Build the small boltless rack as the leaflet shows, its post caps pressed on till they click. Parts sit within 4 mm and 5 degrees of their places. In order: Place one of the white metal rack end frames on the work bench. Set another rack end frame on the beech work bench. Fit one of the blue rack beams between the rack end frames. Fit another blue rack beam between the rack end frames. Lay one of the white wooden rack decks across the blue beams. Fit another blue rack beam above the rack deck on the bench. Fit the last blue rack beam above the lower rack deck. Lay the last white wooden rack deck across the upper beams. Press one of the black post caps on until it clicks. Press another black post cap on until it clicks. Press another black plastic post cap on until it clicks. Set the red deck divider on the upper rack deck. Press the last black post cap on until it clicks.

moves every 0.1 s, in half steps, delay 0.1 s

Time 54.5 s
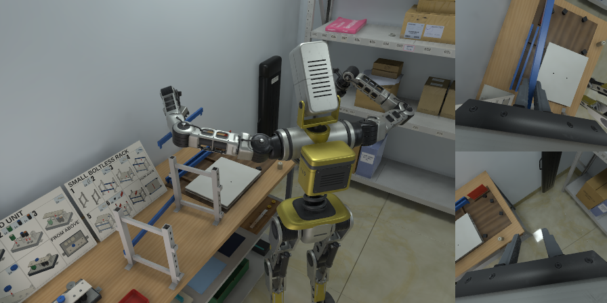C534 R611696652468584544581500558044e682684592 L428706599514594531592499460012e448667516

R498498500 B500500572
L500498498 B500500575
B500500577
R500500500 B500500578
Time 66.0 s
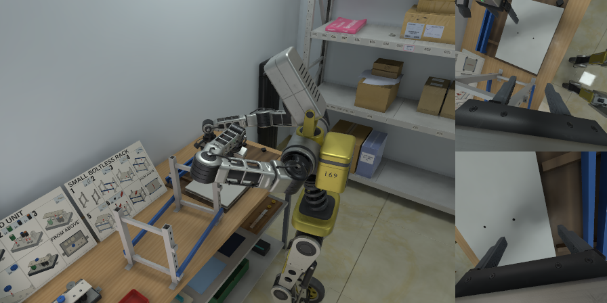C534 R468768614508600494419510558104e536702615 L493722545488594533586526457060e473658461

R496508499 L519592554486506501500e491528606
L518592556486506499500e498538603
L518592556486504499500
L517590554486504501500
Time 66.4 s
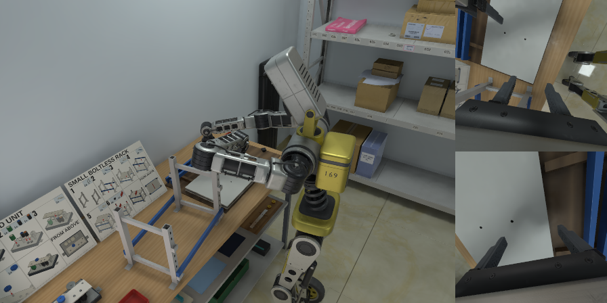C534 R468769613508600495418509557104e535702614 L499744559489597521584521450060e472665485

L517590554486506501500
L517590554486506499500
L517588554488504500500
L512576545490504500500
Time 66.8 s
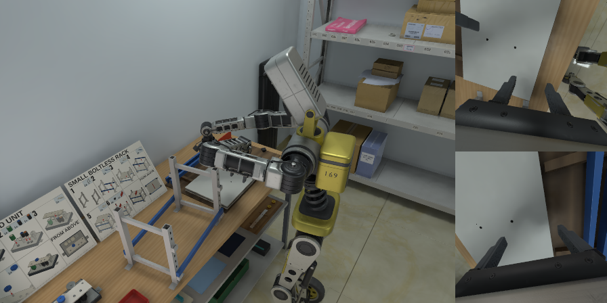C534 R468769613508600495418509557104e535702614 L503763571489599511582515445060e478678504

L510558532492504501500
L505532517
L499512506
L496502499
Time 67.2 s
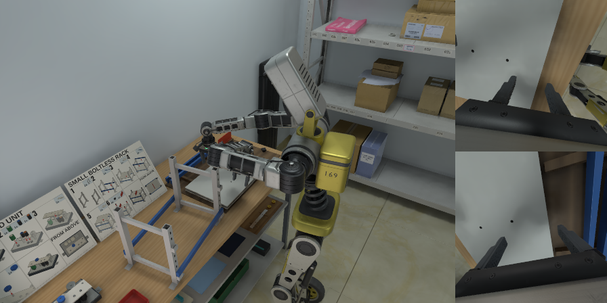C534 R468769613508600495418509557104e535702614 L504769574489599508582514444060e482684510

hold
hold
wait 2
R498500502
hold
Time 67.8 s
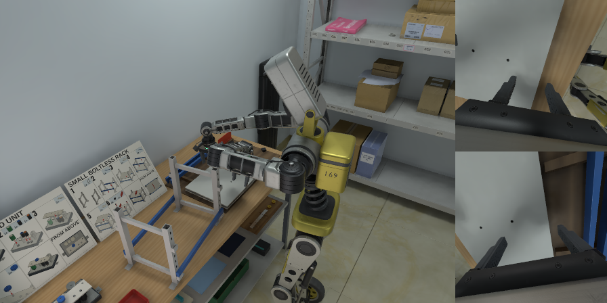C534 R468769614508600495418509557104e535702614 L504769574489599509582514444060e482684510

hold
hold
Le506478511
Le516452525
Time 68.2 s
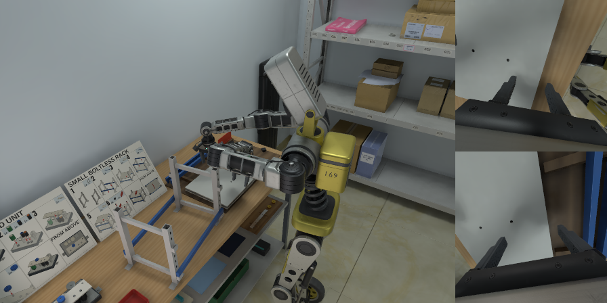C534 R467769614508600495418509557104e534702614 L504769574489599508582514444060e483682511

L502500500e523438531
L502502500498500500500e537422543
Le540430538
Le539446531
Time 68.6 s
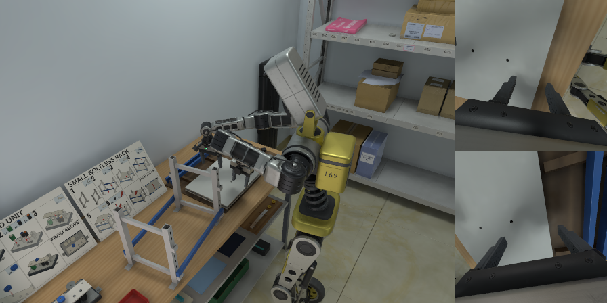C534 R468769614508600495418509557104e535702614 L504769574489599508582514444060e489669518

Le541452530
Le540460525
L500498500
hold
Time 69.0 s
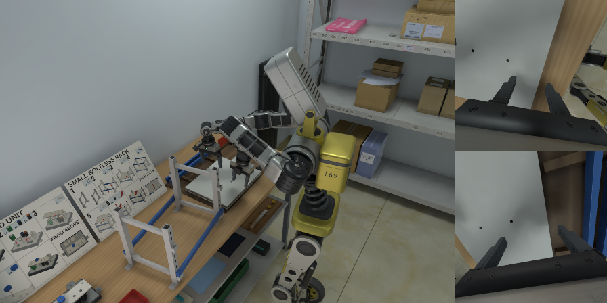C534 R468769614508600495418509557104e535703614 L504769574489599508582514444060e497661523

hold
hold
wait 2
Re497482504
Re495470507
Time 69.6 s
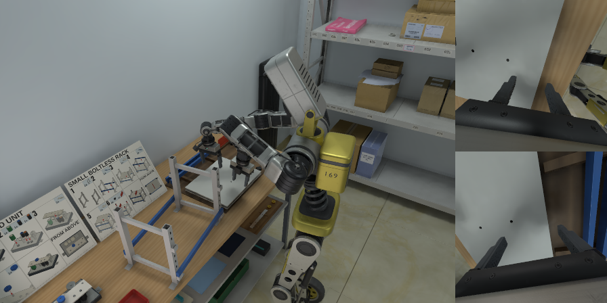C534 R468769613508600495418510556104e534701614 L504769574489599508582514444060e496661523

Re493472505
Re493476503
Re493472503
Re492474501
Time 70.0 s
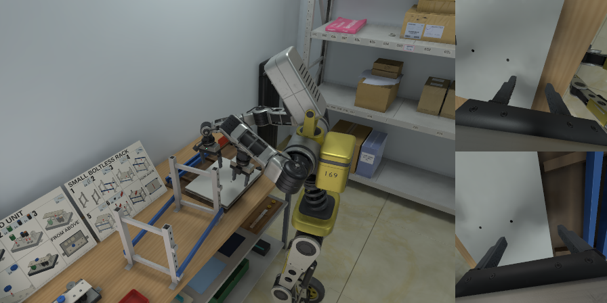C534 R468769614508600495418509557104e533695615 L504769574489599508582514444060e496661523

Re494476499
Re491476496
hold
hold
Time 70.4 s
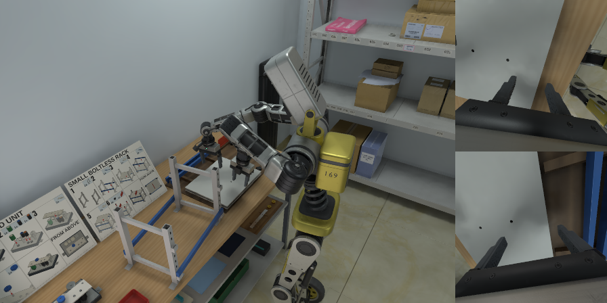C534 R468769614508600495418509557104e531690615 L504769574489599508582514444060e496661523

hold
R504522499 L498522502e494522501
R507542497 L496544501e487546502
R507550497 L493550503e486554499
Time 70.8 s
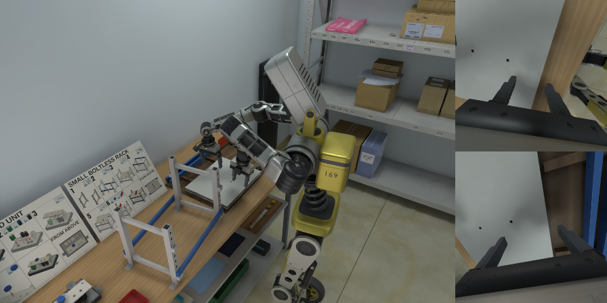C534 R468772613508600495418509557104e531693614 L503772574489599508582513444060e495666523

R505542497 L493542503e485552495
R509526494 L491524506e487534492
R512508490 L486508510e489524492
R516500491 L484502511e490516490
